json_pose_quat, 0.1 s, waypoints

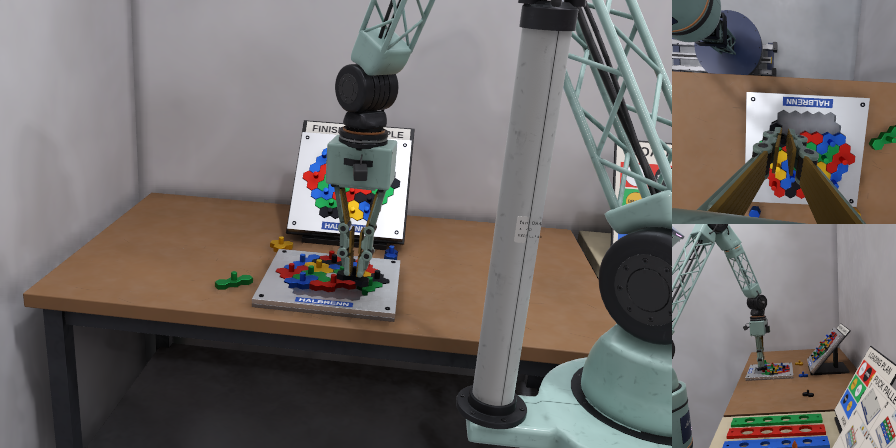R 449 425 76, 0 0 -100, 10 99 0, 11. Base. Camera -825 350 609, 94 9 -34, 11 -99 5
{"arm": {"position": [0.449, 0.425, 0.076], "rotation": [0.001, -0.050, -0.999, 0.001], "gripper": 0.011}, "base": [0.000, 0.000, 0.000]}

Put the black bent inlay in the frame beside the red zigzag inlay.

{"arm": {"position": [0.449, 0.425, 0.070], "rotation": [-0.001, -0.057, -0.998, 0.000], "gripper": 0.000}}
